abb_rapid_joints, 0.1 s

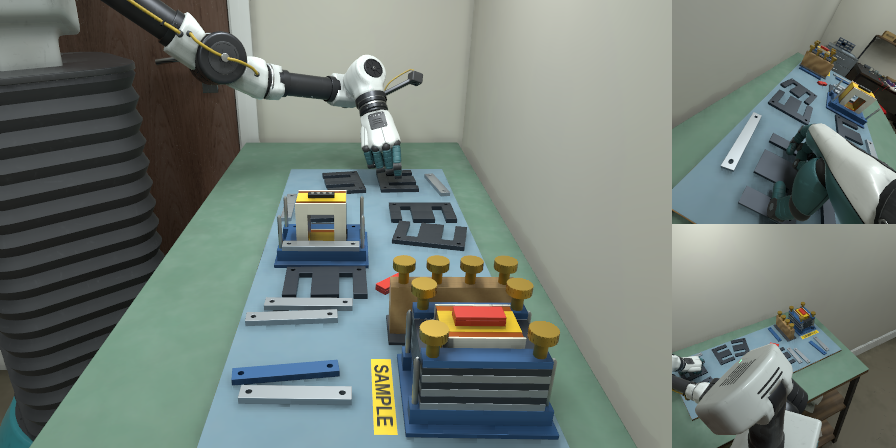R joints 45 13 34 -29 -86 126, 529 -489 25, 19 -14 -97, -60 -80 0, 25, tips 17 19 107, 17 75 107, 6 44 74, -10 40 66, -21 39 59. Torso joints 385. Base. Camera -222 -1245 398, 56 72 -41, 79 -62 -1
MoveAbsJ [44.5,13.2,34.3,-29.1,-86.4,126.0], vmax, fine, tool0;
g_MoveTo 25.3;
Set_thumb [16.5,18.8,106.6];
Set_index [16.6,74.5,107.3];
Set_middle [6.2,43.7,73.7];
Set_ring [-9.9,40.2,66.4];
Set_little [-21.4,39.1,59.4];
Set_torso [385.2];
Set_base [0.0,0.0,0.0];

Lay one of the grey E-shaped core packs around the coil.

MoveAbsJ [44.9,13.1,32.1,-29.4,-84.8,127.0], vmax, fine, tool0;
g_MoveTo 25.0;
Set_thumb [16.5,18.6,106.7];
Set_middle [6.2,43.7,73.8];
Set_ring [-10.0,40.4,66.3];
Set_little [-20.8,39.1,58.8];
